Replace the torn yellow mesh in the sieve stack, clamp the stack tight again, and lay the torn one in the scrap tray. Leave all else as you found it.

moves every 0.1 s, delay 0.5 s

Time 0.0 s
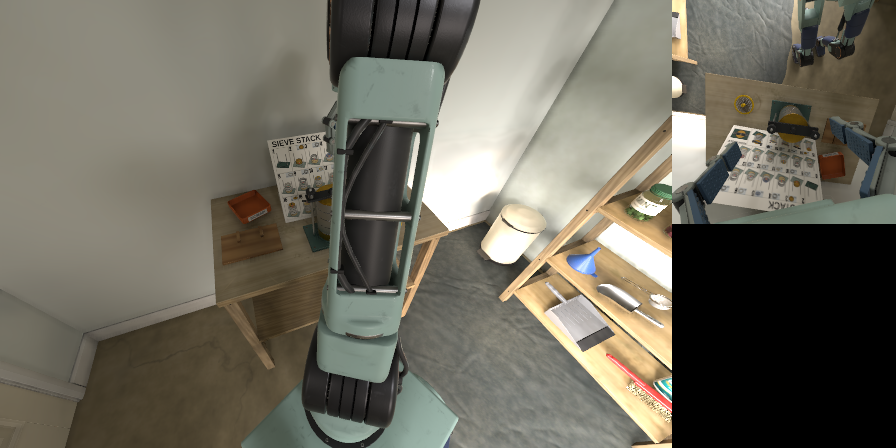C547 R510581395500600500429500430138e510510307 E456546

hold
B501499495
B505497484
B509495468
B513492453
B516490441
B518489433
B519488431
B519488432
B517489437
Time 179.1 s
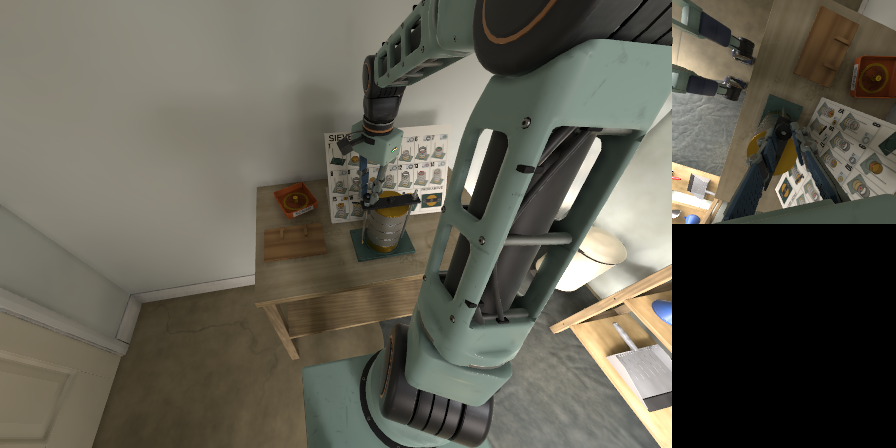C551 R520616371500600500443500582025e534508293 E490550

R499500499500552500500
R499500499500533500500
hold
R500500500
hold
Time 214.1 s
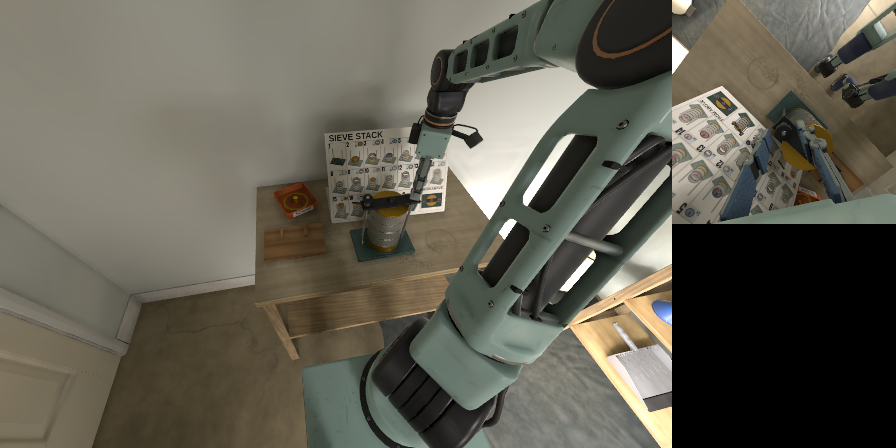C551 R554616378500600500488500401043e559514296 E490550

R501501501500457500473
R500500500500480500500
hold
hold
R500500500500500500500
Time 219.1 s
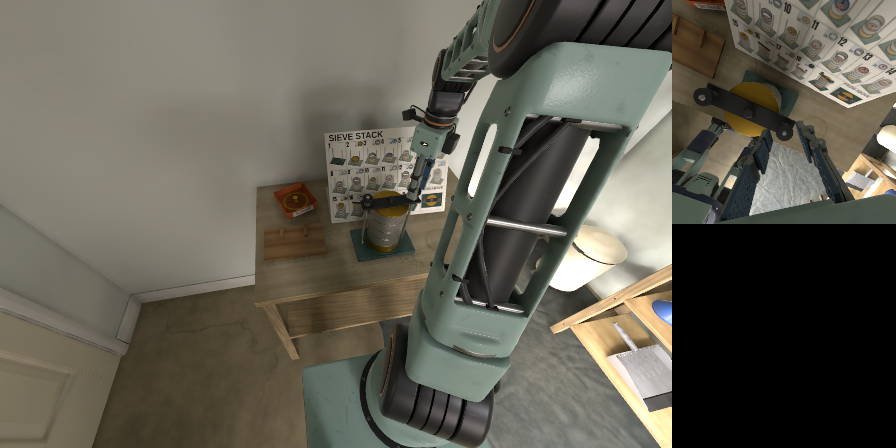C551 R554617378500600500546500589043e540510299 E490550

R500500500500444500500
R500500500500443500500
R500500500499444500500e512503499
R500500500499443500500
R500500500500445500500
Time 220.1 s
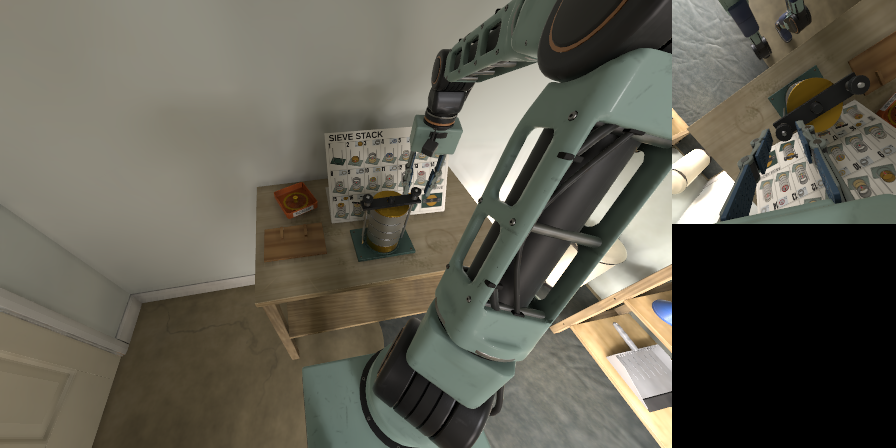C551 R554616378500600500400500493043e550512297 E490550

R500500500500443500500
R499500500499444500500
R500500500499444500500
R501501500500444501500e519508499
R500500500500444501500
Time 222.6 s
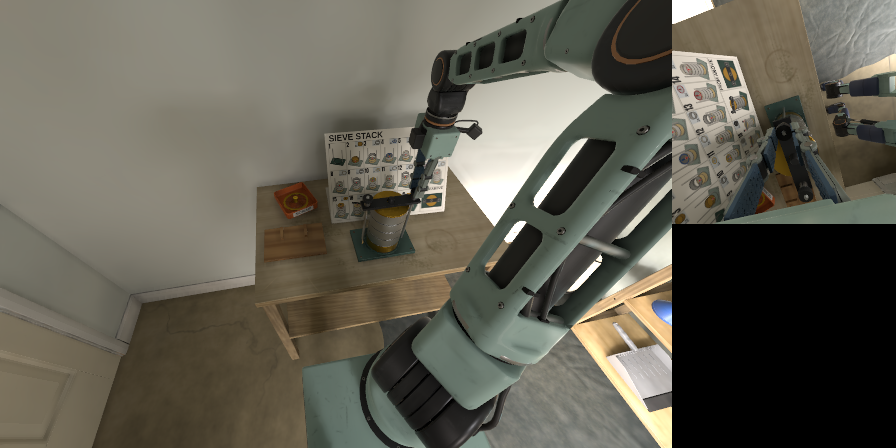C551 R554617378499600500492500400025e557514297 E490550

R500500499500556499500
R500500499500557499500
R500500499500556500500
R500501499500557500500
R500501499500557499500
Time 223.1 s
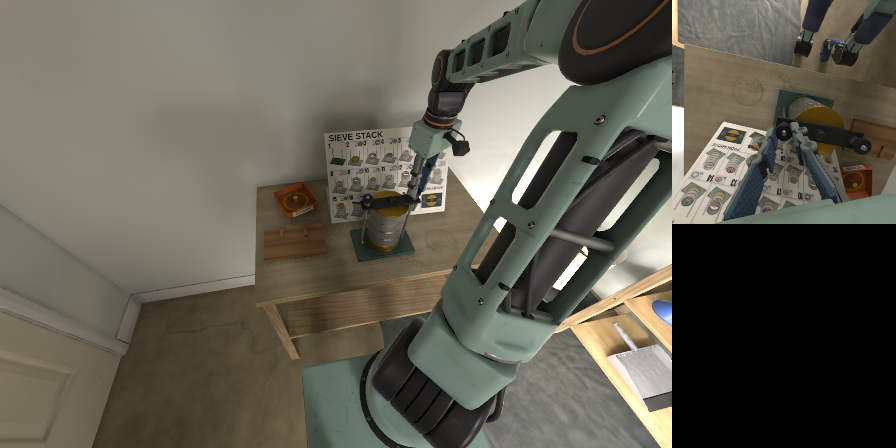C551 R554617378500600500410500457025e551512297 E490550

R500501499500556500500e495500502
R500500499499556500500
R500500499499556500500
R500500499500556500500
R500500499500556499500
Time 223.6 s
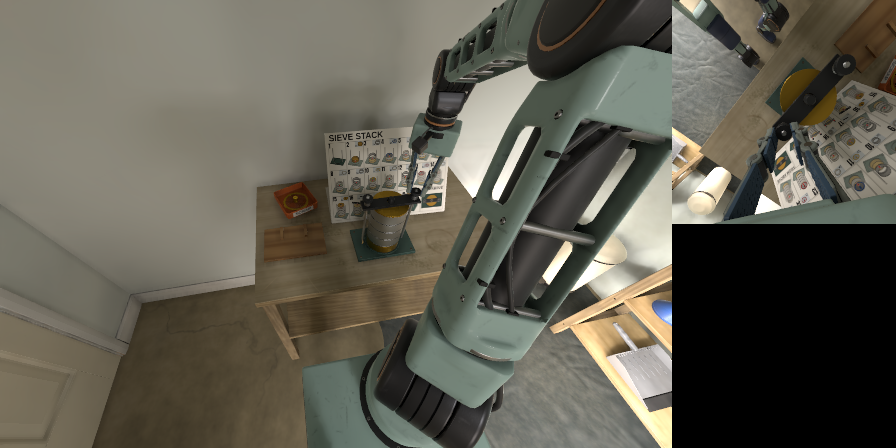C551 R554617378500600500418500558025e545511298 E490550

R500500499499556499500
R500500499500556500500
R500500500500556500500
R500500500499551500500e496500502
R500500500499533500500
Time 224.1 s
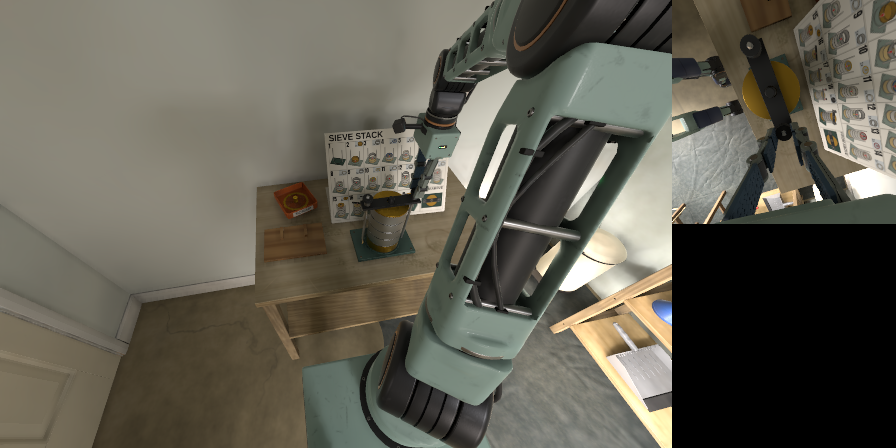C551 R554617378500600500510500599025e541510299 E490550

hold
R500500500500502500500
hold
hold
R500500500500500500518
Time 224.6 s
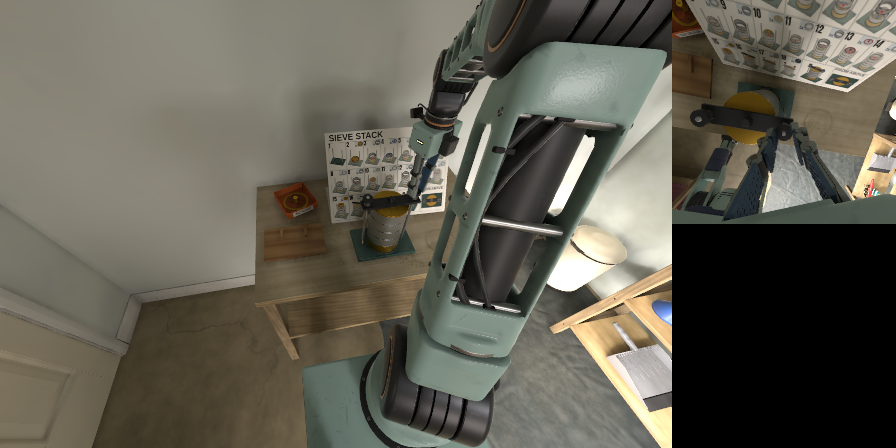C551 R554617378500600500589500546025e538510300 E490550

hold
hold
hold
R500500500500496500500
R500500500500476500500
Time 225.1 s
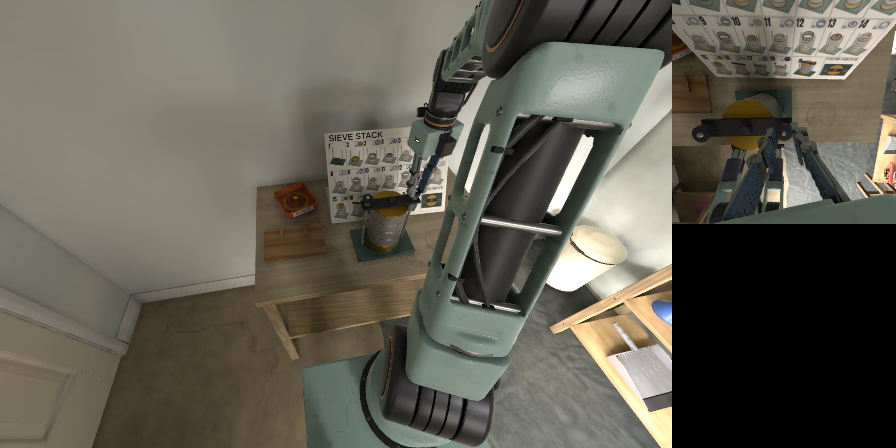C551 R554617378500600500591500542025e538510300 E490550

R500500500500455500500
R500500500500445500500
R500500500500444500500
R500500500500443500500
R500500500500444500500e510501498
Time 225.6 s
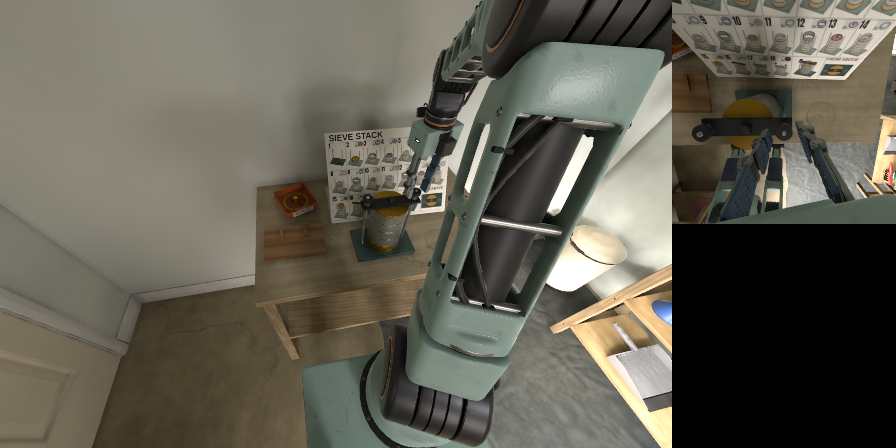C551 R554617378500600500588500548043e538510299 E490550

R500501500500444500500
R500500500499444500500
R500500500499444500500
R500500500500443501500
R500500500500443501500
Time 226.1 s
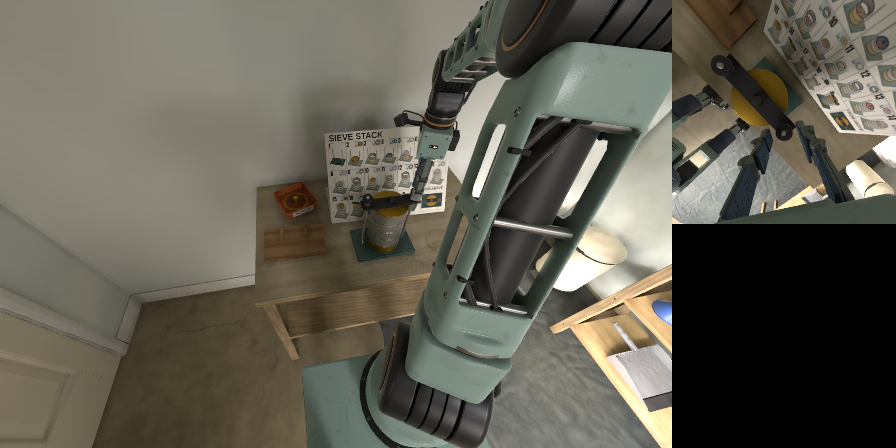C551 R554617378500600500505500600043e542511299 E490550

R500500500500445500500e511502498
R500501500500445500500
R500500499500443500500
R500500500500445500500
R500500500499445500500
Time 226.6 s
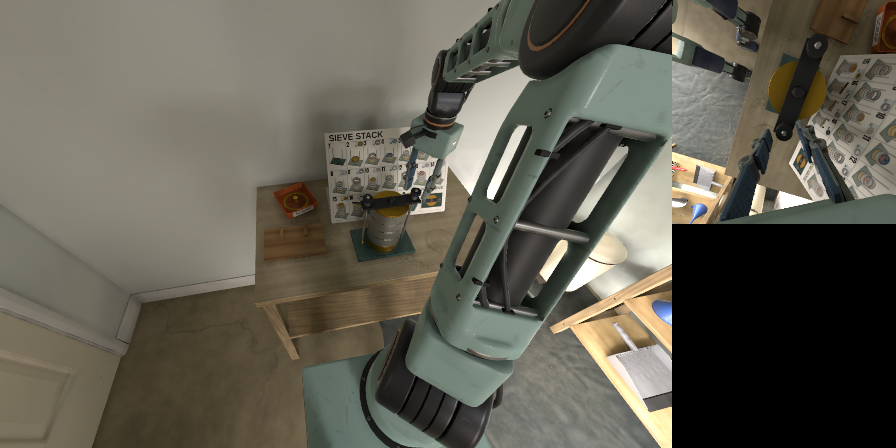C551 R554617378500600500415500553043e546511298 E490550

R500500500499444500500e514504500
R500500500500444500500
R500500500500443501500
R499500500500444501500
R500500501500444500500
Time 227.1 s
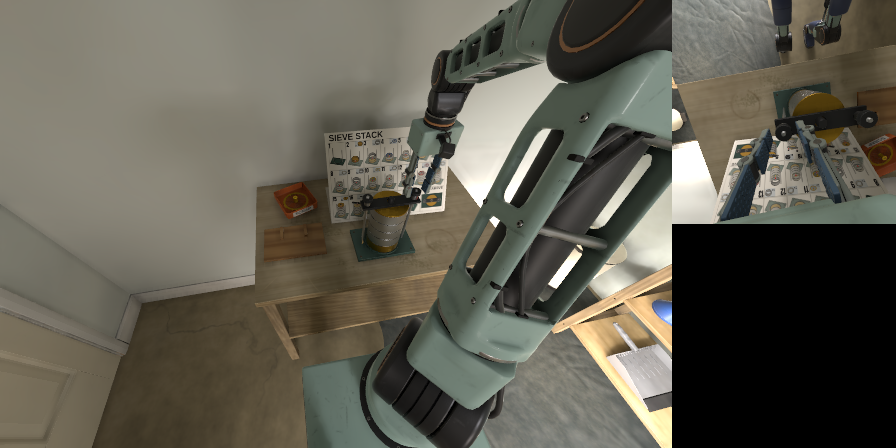C551 R554617378500600500412500452043e552512297 E490550

R500500500500444500500e517506499
R500501500500444500500
R501500500500445500500
R500500500500445500500
R499500500500448500473e520511500
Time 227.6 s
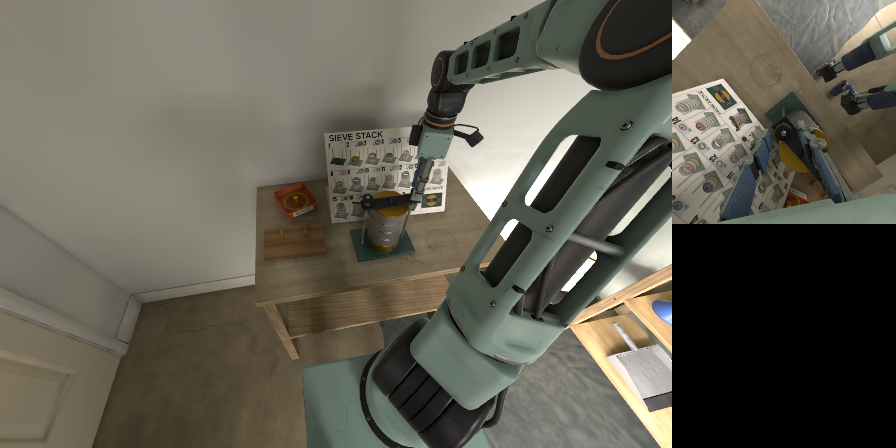C551 R554617378500600500498500400043e559514296 E490550

R500500500500467500500
hold
hold
R500500500500500500500
hold
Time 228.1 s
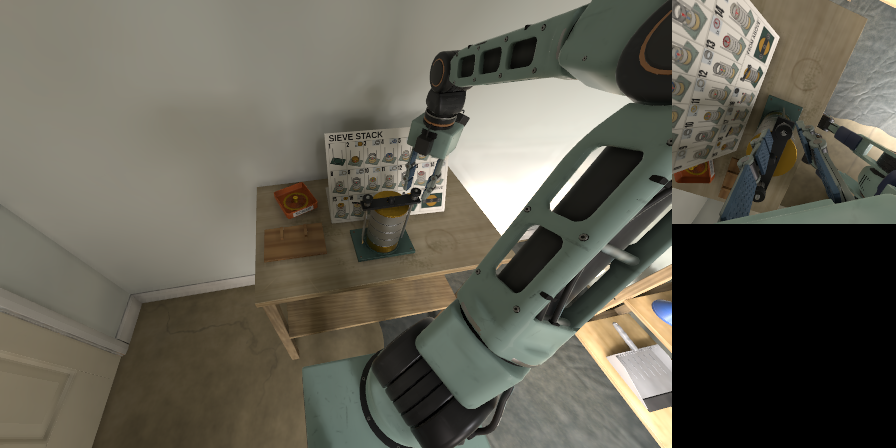C551 R554617378500600500586500448043e569519296 E490550

R500500500500504500500
R500501500500524500500
R500501500500545500500
R500501500500554500500
R500501500500556500500
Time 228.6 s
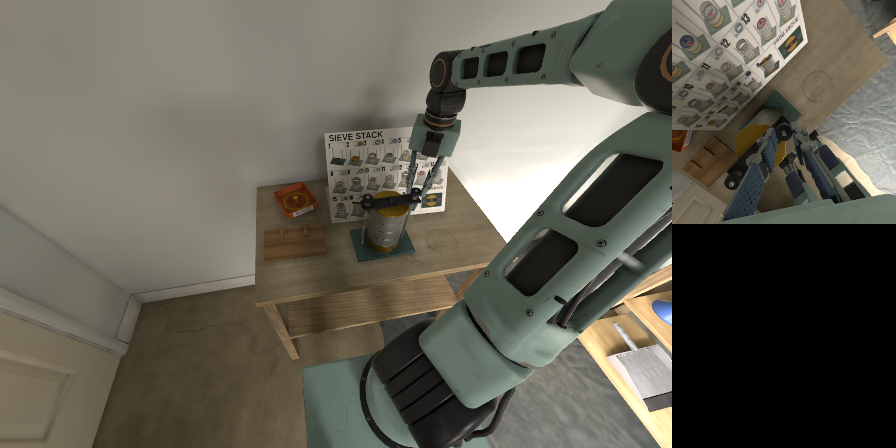C551 R554617378500600500594500466025e571519296 E490550

R500501500500556500500
R500501500500556500500
R500501500500556500500
R500501500500556500500e488496501
R500501500500556500500
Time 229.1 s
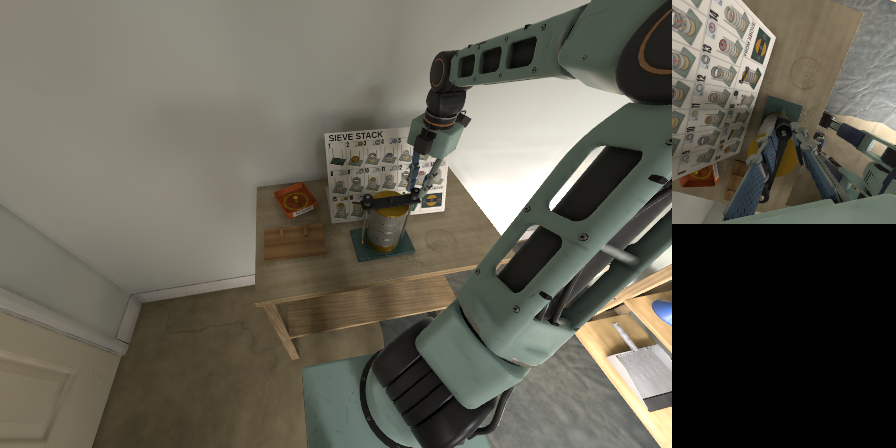C551 R554617378500600500544500410025e563516296 E490550

R500501499500556499500
R500501499500556499500
R500501499500557500500
R500501499500556500500
R500501499500555499500e493499501
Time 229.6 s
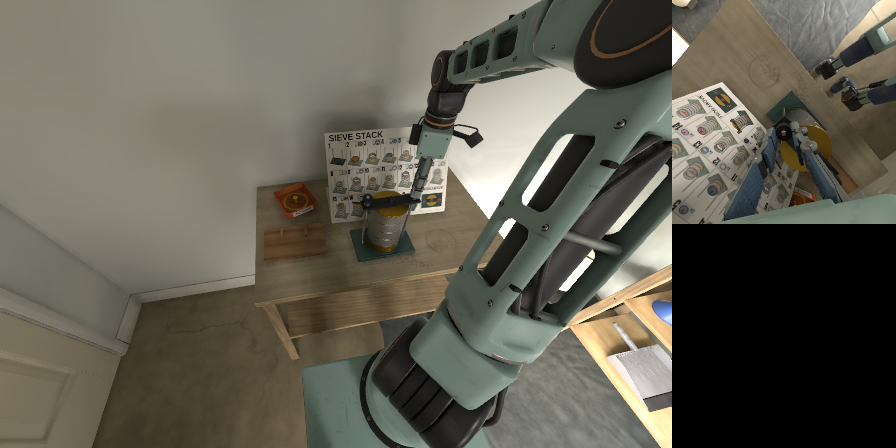C551 R554617378500600500444500417025e555513297 E490550

R500501499500555499500
R500501499500557500500
R500501499500557500500
R500501499500556500500
R500501499499556500500
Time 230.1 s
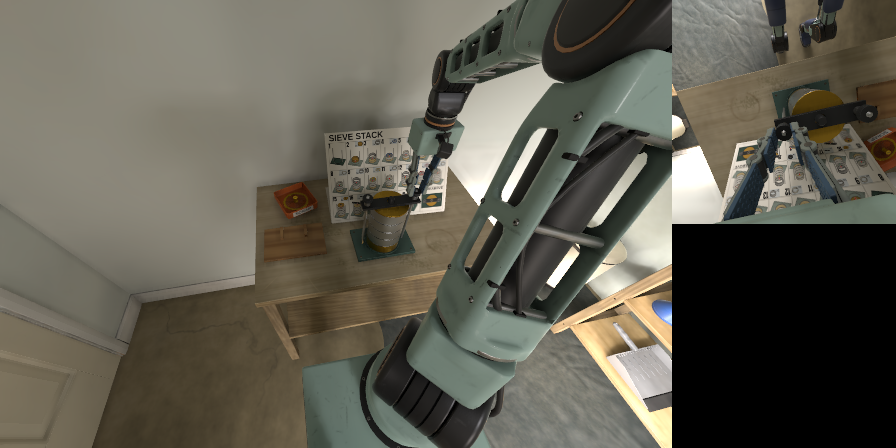C551 R554617378500600500400500498025e549511298 E490550

R500501499499556500500
R500501499499556499500
R500501499500556499500
R500501499500556500500e495500502
R500501499500557500500
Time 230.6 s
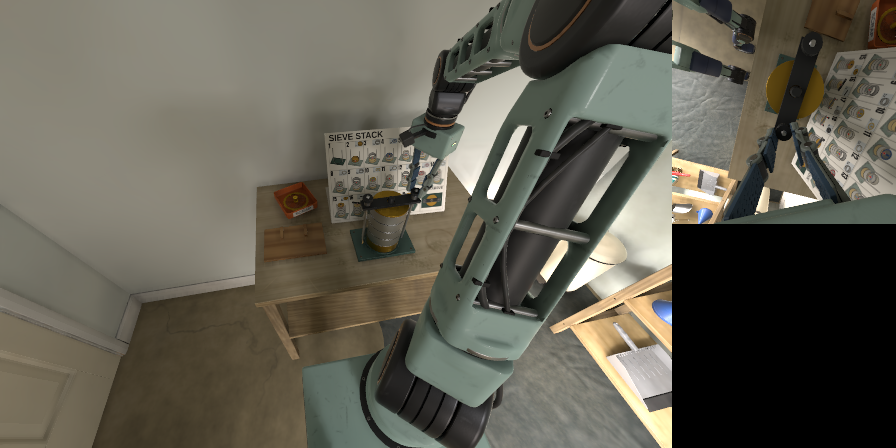C551 R554617378500600500449499586025e544511298 E490550

R500501499500556500500
R500501500499553500500
R500501500499533500500
R500500500500511500500
hold
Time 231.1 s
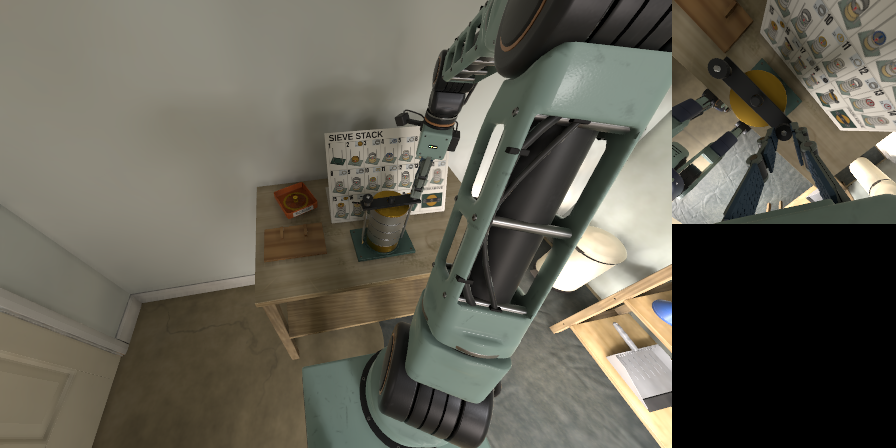C551 R554617378500600500550500587025e540510299 E490550

hold
R500500500500500500518
hold
hold
R500500500
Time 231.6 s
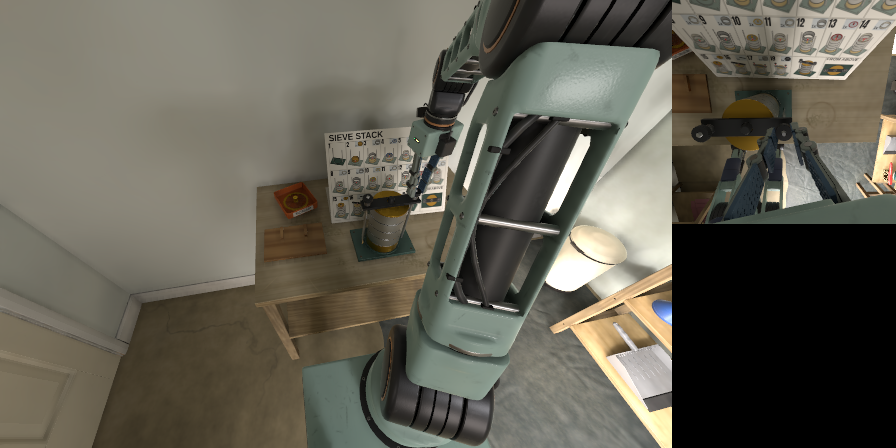C551 R554617378500600500591500542025e537510300 E490550

R500500500500487500500
R500500500500464500500
R500500500500448500500
R500500500500444500500e510500498
R500500500500443500500
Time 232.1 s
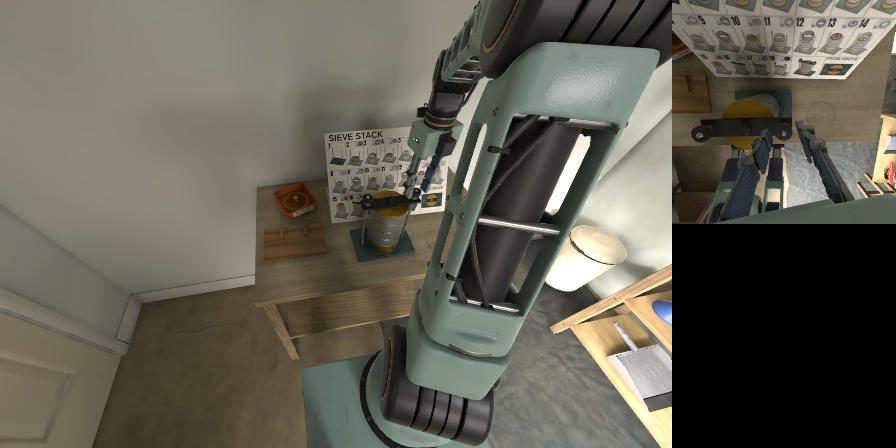C551 R554617378500600500591500542043e537510300 E490550

R501500500500444500500
R500501500499443500500
R500501500499443500500
R500500500500444501500
R500500500500443501500
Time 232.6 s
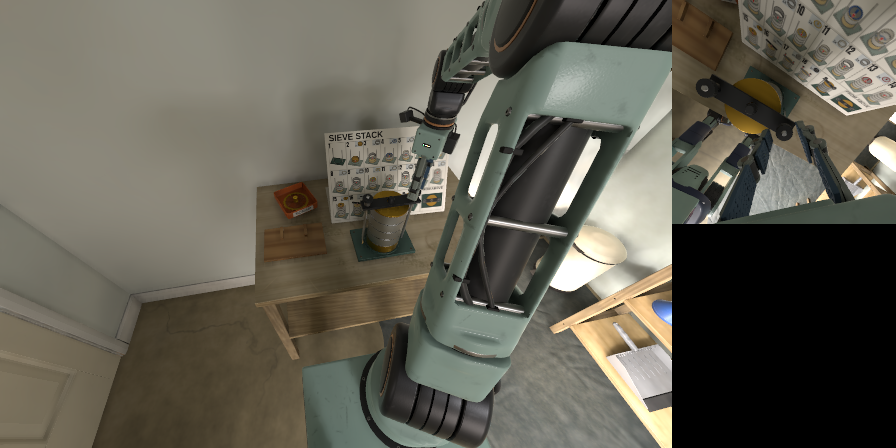C551 R554617378500600500535500594043e541510299 E490550

R500500500500443500500e512502498
R500500500500443500500
R500500500500443500500
R499500500500442500500
R500500500499444500500
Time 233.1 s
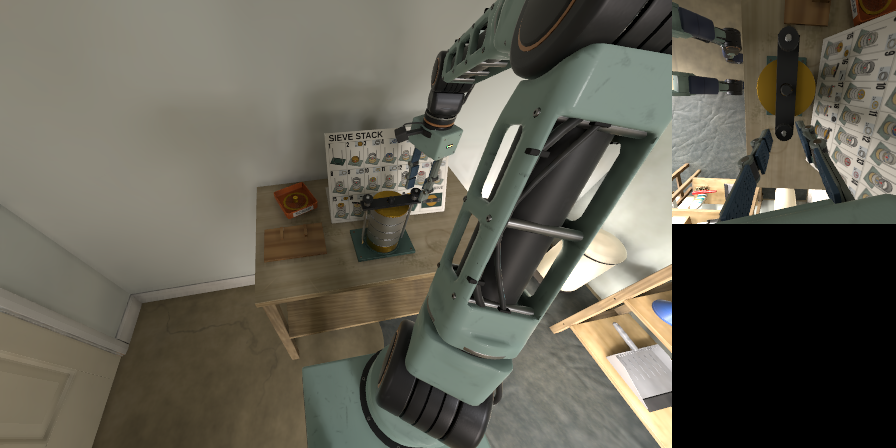C551 R554617378500600500435500576043e545511298 E490550

R500500500499444500500
R500500500500443501500e514503499
R500500500500443501500
R501500500500442500500
R500500500500442500500
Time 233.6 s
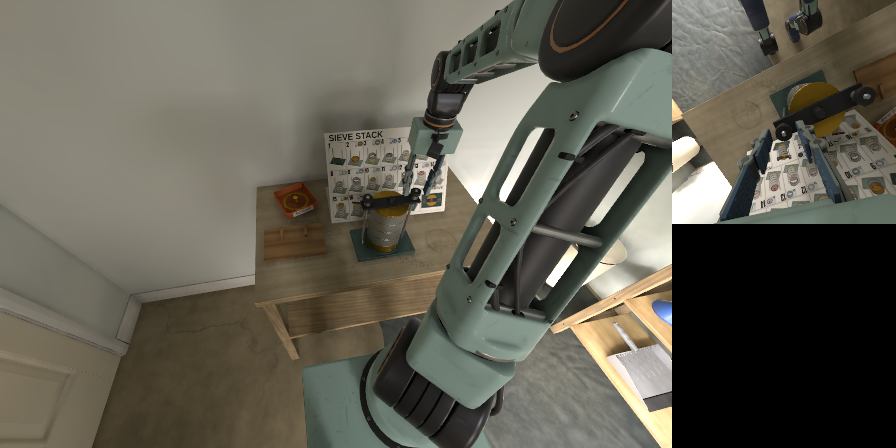C551 R554617378500600500402500479043e550512297 E490550

R499500500500443500500e516506498
R500500500500443500500
R500501500500456500473
R500500500500478500500
hold
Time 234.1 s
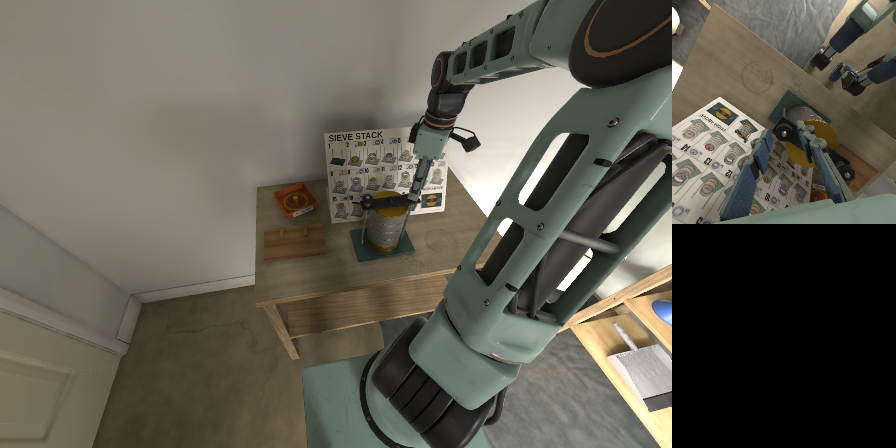C551 R554617378500600500482500402043e557514297 E490550

R500500500
hold
hold
R500500500500514500500
R500500500500537500500
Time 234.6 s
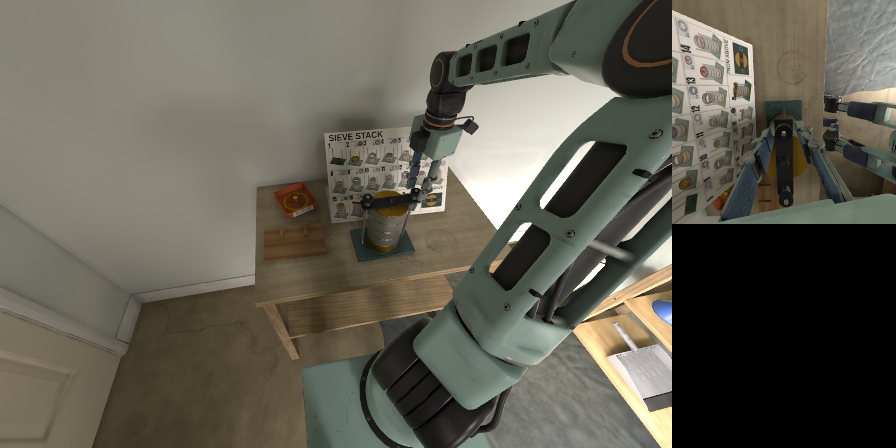C551 R554617378500600500543500410030e562515296 E490550

R500500500500553500500
R500500500500558500500
R500500500500559500500
R500500499500560500500e489496501
R500500499500559500500
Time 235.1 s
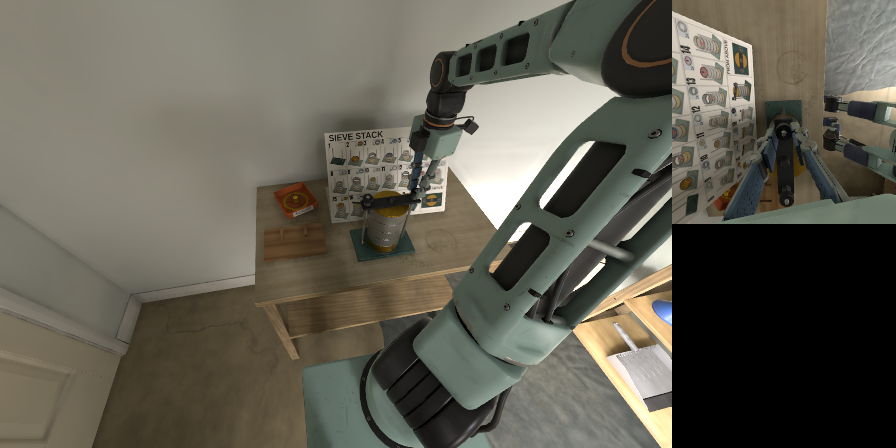C551 R554617378500600500527500404025e560515296 E490550

R500500499500559500500
R500500499500559499500
R500500499500560499500
R500500499500560499500
R500500499500559499500
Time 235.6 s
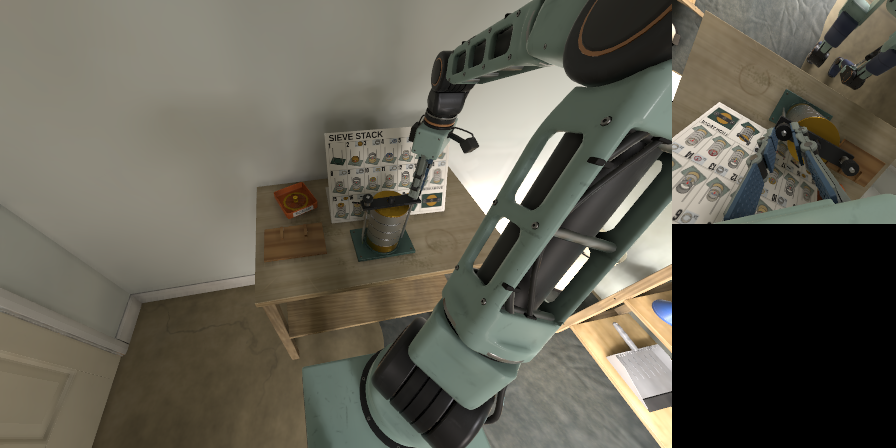C551 R554617378500600500427500432025e553512297 E490550

R500500499500559499500e493499501
R500500499500560499500
R500500499500560500500
R500500499500560500500
R500500499499559500500
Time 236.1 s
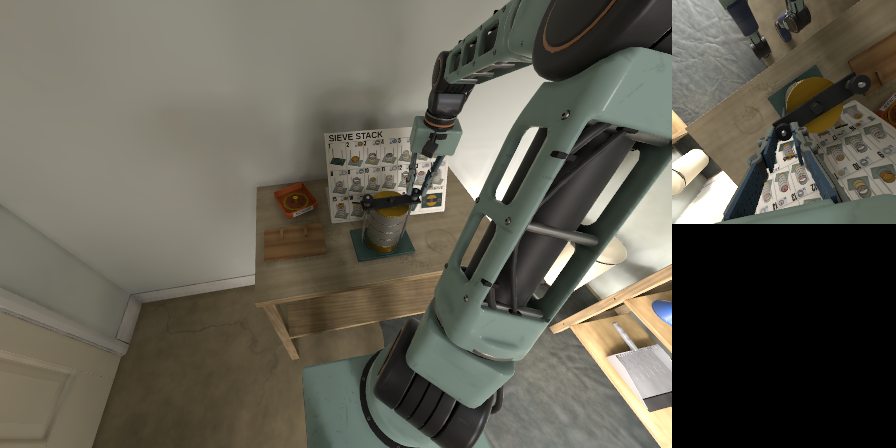C551 R554617378500600500406500534025e546511298 E490550

R500500499499559500500
R500500499500559499500
R500500499500560499500
R500500500499547500500
R500500500500522500500
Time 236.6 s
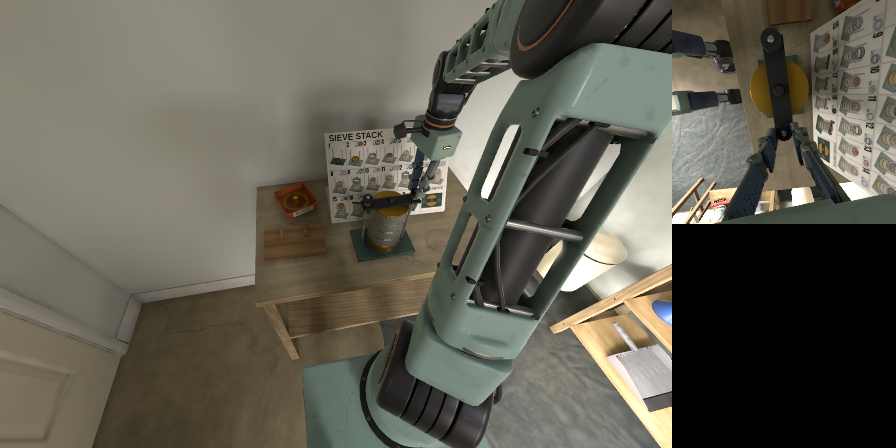C551 R554617378500600500490500599025e542511299 E490550

R500500500500506500500
hold
hold
R500500500500500500518
hold
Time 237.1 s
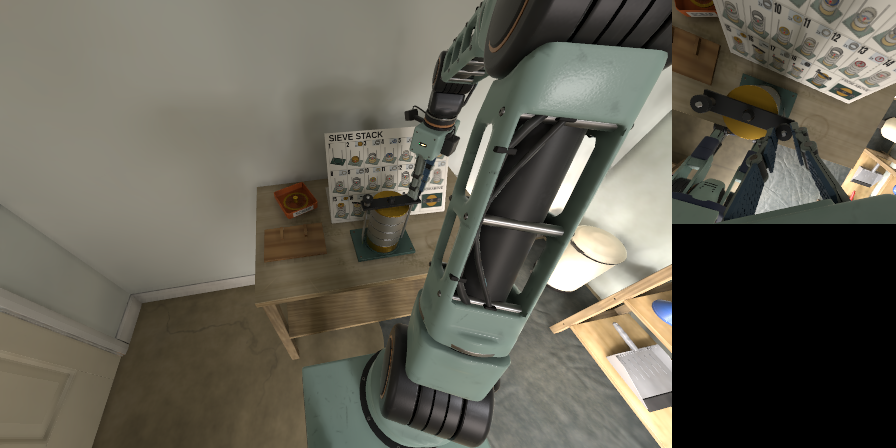C551 R554617378500600500576500565025e538510300 E490550

hold
hold
R500495500
R500487500
R499483500500489500500
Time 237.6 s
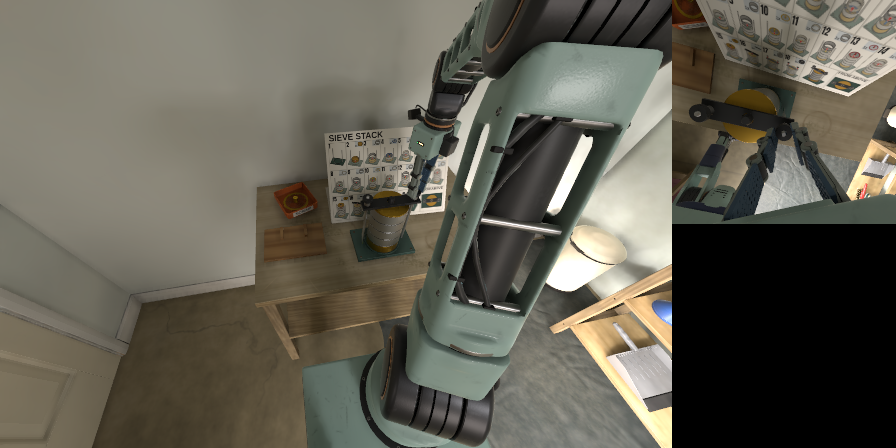C551 R554617378500600500577500564033e538510300 E490550

R497485499500469500500e505498493
R494489499500454500500
R492492498499449500500
R489494498499446500500
R488495498500445500500
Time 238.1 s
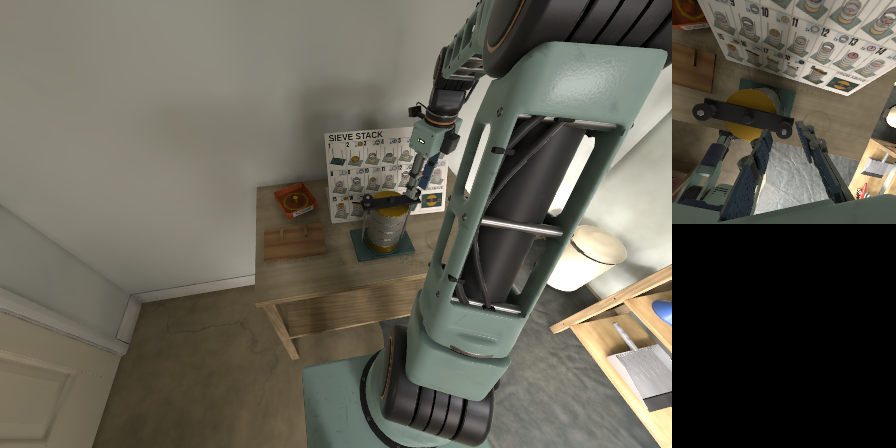C551 R554614378500600500575500566043e538510298 E490550

R488496497500446501500
R487497497500446501500
R488498498500446500500
R487498498500445500500
R487498498499445500500
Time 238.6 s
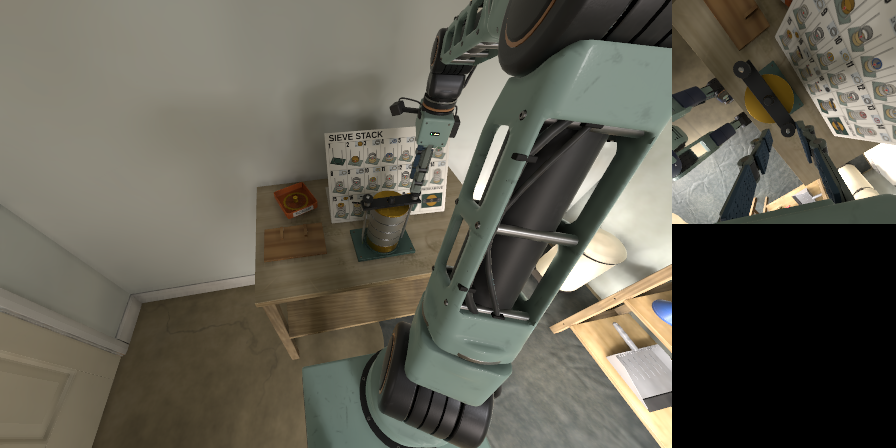C551 R549609377500600500496500600043e539508295 E490550

R487499498499445500500e505500498
R488500498500446500500
R488500497500446501500
R487500497500446501500
R487500498500445500500
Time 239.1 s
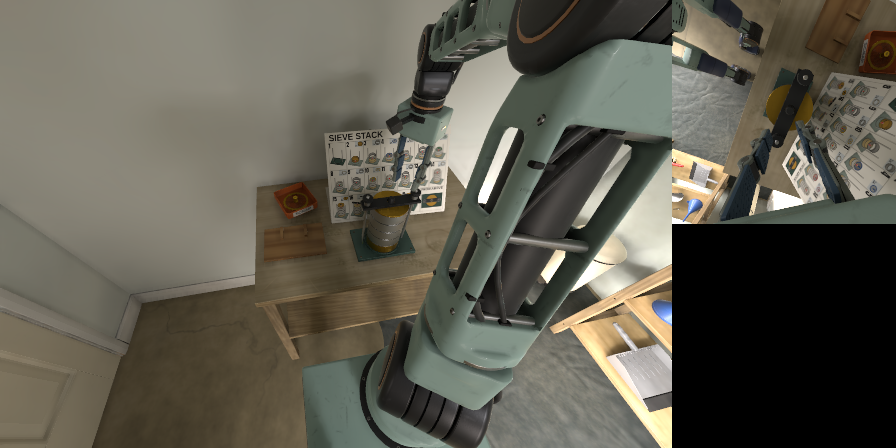C551 R542607376500600500413500549043e539508293 E490550

R488500498500446500500
R487501497499446500500
R487502497499446500500
R488502498500446500500e507501501
R488502498500445500500
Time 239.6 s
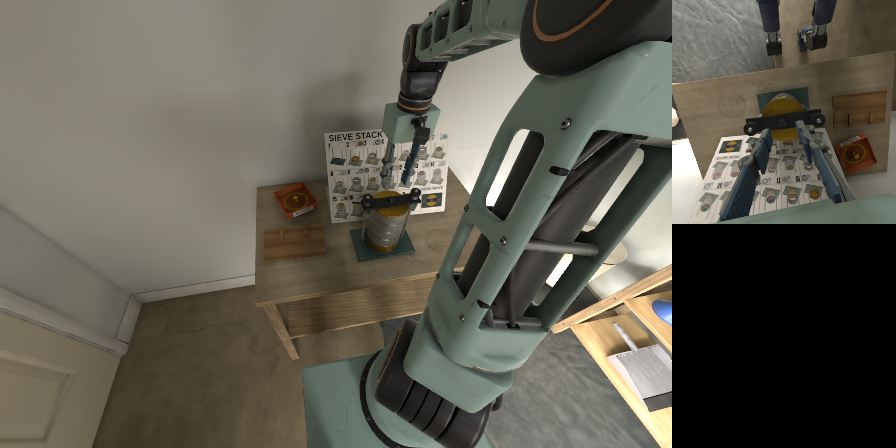C551 R536607374500600500414500450043e541507291 E490550

R488502498500446500500
R487503498500445501500
R488504497500446501500
R489506497500446500500
R489507498500445500500e513505506
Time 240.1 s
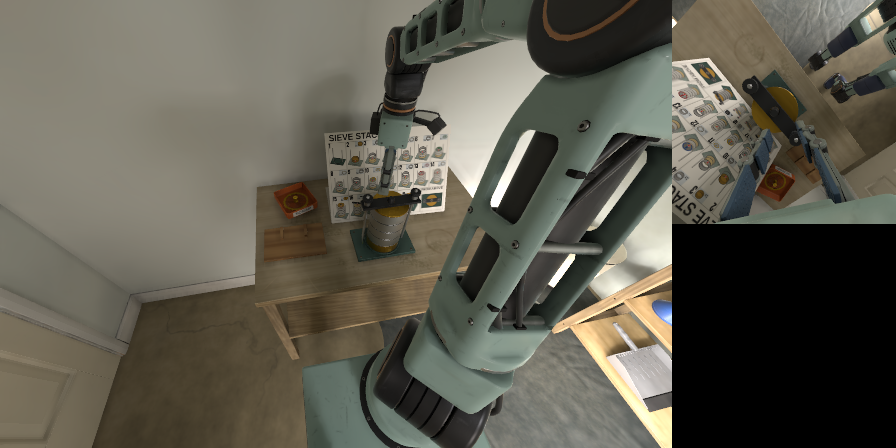C551 R529608373500600500497500400043e543508291 E490550

R491509499500451500500e516507508
R496513499500462500500e514507508
R497515499500475500500e510506508
R499514500500489501500e506505507
R500511500
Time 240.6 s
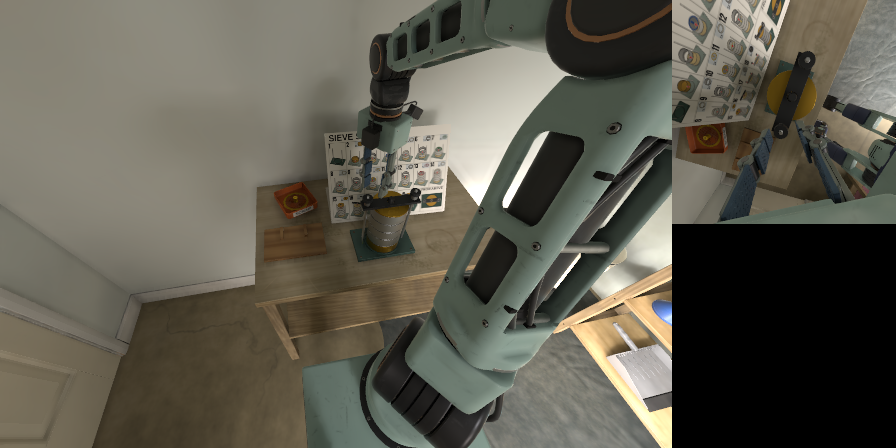C551 R522610371500600500584500446043e548509293 E490550

hold
R500501500
hold
hold
R500500500500500500473
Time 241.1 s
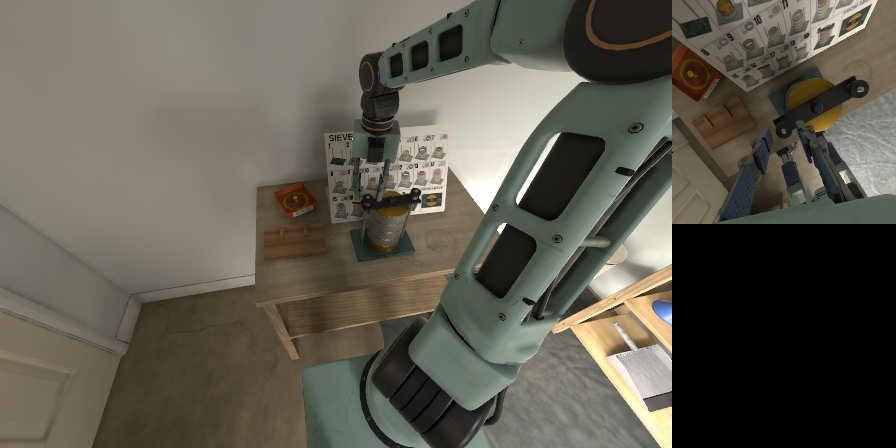C551 R520617371500600500600500494043e552512297 E490550

hold
hold
hold
hold
hold
R500500500500514500500
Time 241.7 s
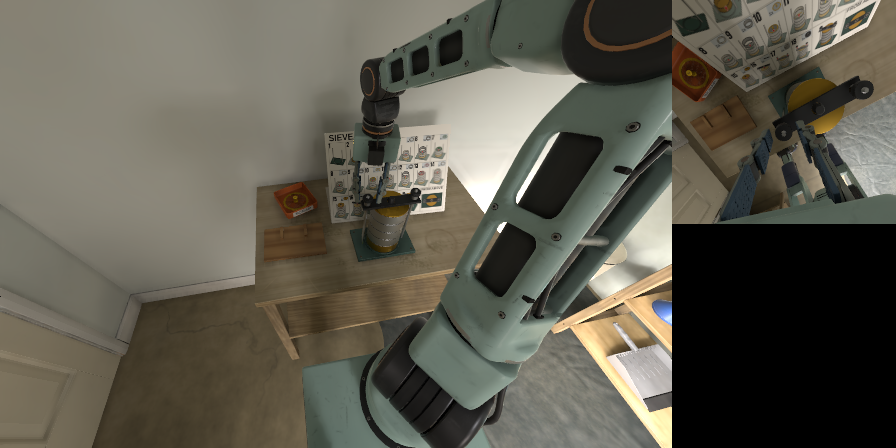C551 R520617371500600500600500494038e552512297 E490550

R500500500500538500500
R500500500500554500500
R500500500500559500500
R501500500500559499500
R501500500500561499500
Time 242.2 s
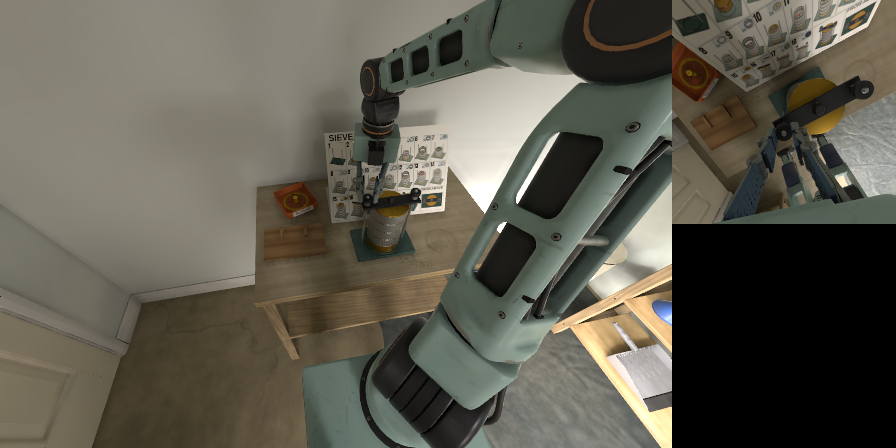C551 R520617371500600500600500492025e552512297 E490550

R501500499500561500500
R501500499500561500500
R501500499499560500500
R501500499499559499500
R501500499499561499500
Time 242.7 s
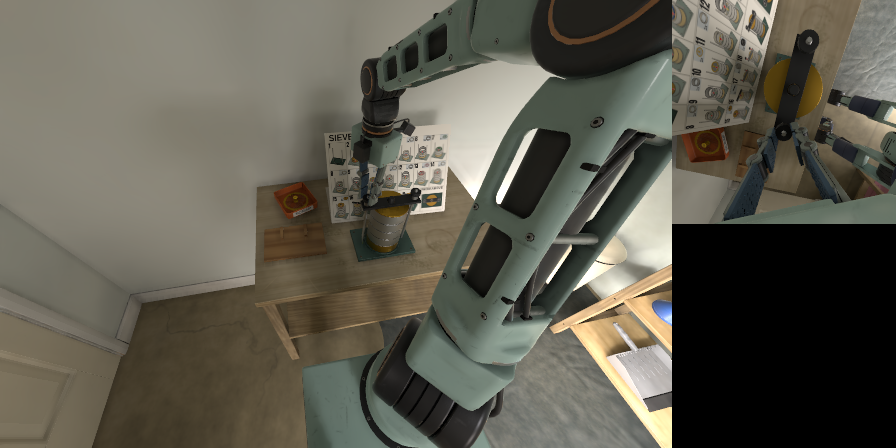C551 R520617371500600500546500411025e543509295 E490550

R501500498500561500500
R501500498500560500500e496499499
R501500498499559500500
R501500498499561500500
R501500498499561500500
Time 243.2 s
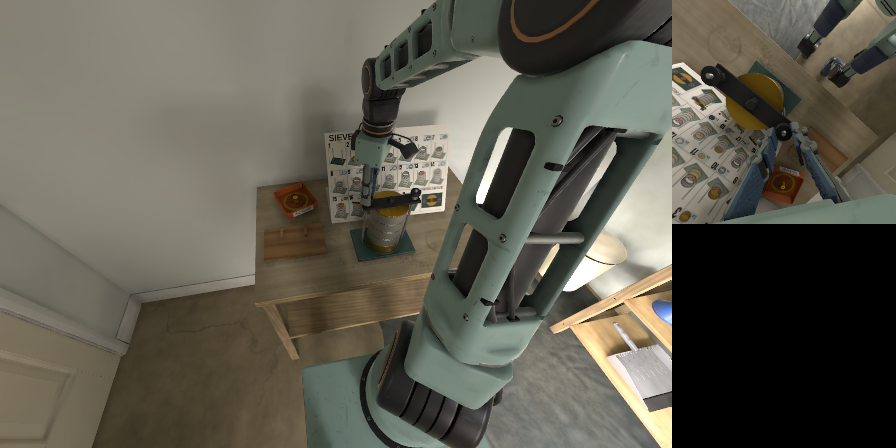C551 R520617371500600500440500420025e537508294 E490550

R500500498499561500500
R500500498499560500500
R500500498499560500500
R500500499500562500500
R501500499500562499500
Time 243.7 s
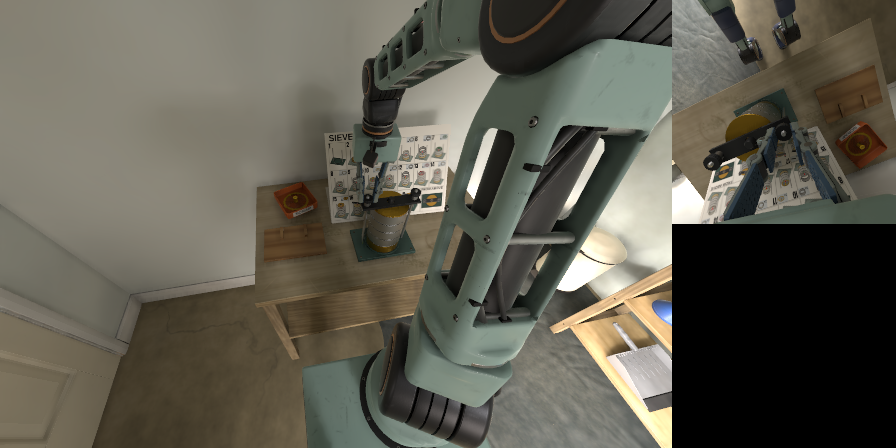C551 R520618371500600501402500520025e534508294 E490550

R501500499499562499500
R501500499500560500500
R501500499500561500500
R500500499500561500500
R499500499500561500500e498500500
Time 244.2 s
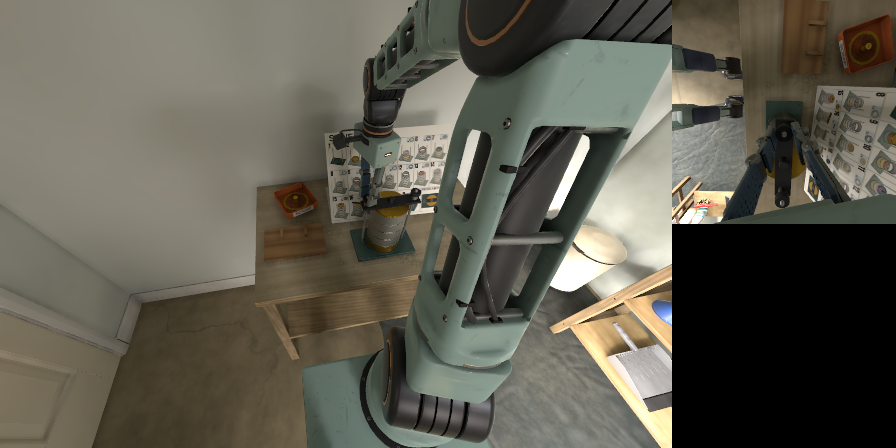C551 R520618371499600501475499597027e530507293 E490550

R500500500500547499500
R500500499500524499500
R500500500500507500500
hold
hold
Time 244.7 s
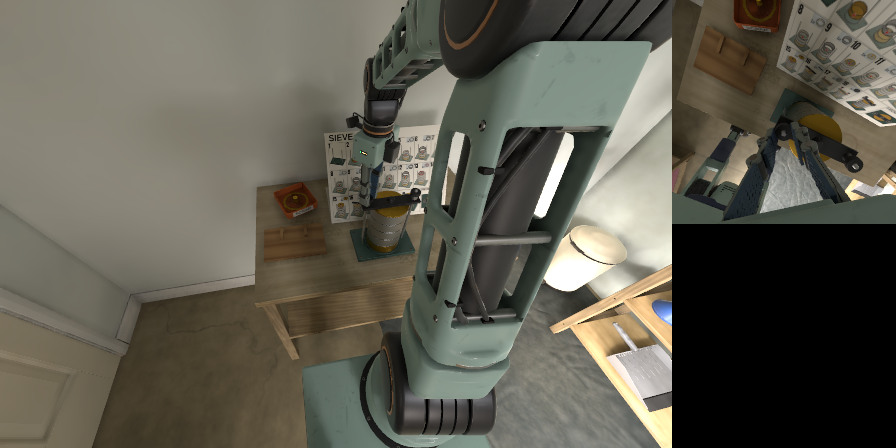C551 R520618371500600500576500564027e528507293 E490550

R500500500500501500516
hold
hold
hold
hold
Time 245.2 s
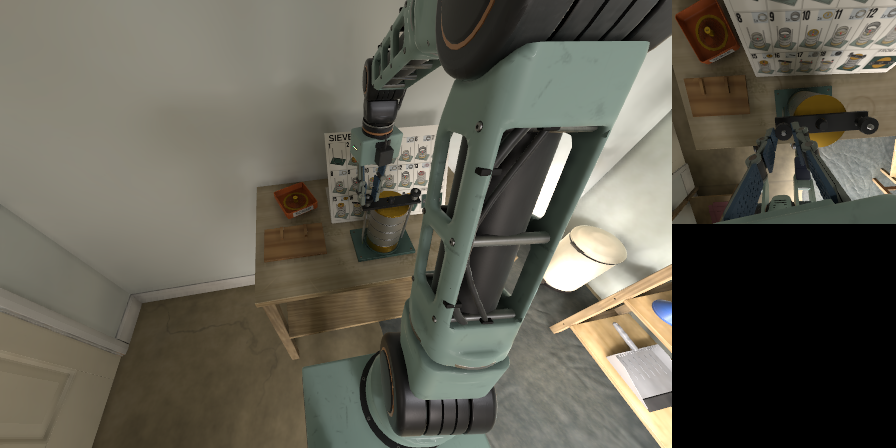C551 R520618371500600500593500537027e527507293 E490550

hold
R500495501
R500485501
R501473498500500500540
R503464496
